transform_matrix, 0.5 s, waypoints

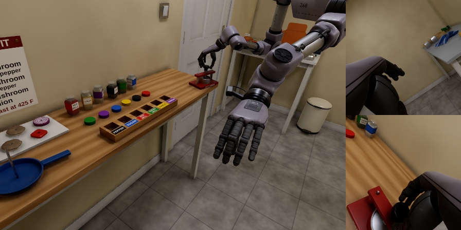R 335 -381 979, -1 -1 -100, 64 -77 0, 41, tips 14 19 124, 23 75 126, 5 75 125, -13 71 122, -33 70 110. L 807 376 1060, 40 28 -88, -76 -44 -48, 96, tips 15 12 123, 26 -105 124, 5 -106 125, -16 -106 122, -40 -102 103. Base. Camera 1117 652 1383, -42 -75 -51, -89 45 8
right matrix: 0.765 0.643 -0.012 0.335 0.643 -0.766 -0.005 -0.381 -0.013 -0.004 -1.000 0.979; gripper: 0.041; thumb: 0.014 0.019 0.124; index: 0.023 0.075 0.126; middle: 0.005 0.075 0.125; ring: -0.013 0.071 0.122; little: -0.033 0.070 0.110
left matrix: 0.520 -0.757 0.396 0.807 -0.854 -0.442 0.275 0.376 -0.033 -0.481 -0.876 1.060; gripper: 0.096; thumb: 0.015 0.012 0.123; index: 0.026 -0.105 0.124; middle: 0.005 -0.106 0.125; ring: -0.016 -0.106 0.122; little: -0.040 -0.102 0.103
base: 0.000 0.000 0.000

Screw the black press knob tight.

right matrix: -0.211 0.977 0.002 0.335 0.977 0.211 -0.005 -0.379 -0.005 0.001 -1.000 0.980; gripper: 0.043; thumb: 0.015 0.017 0.125; middle: 0.005 0.076 0.125; ring: -0.014 0.076 0.122; little: -0.035 0.077 0.110
left matrix: 0.520 -0.757 0.396 0.807 -0.854 -0.442 0.276 0.375 -0.033 -0.482 -0.876 1.060
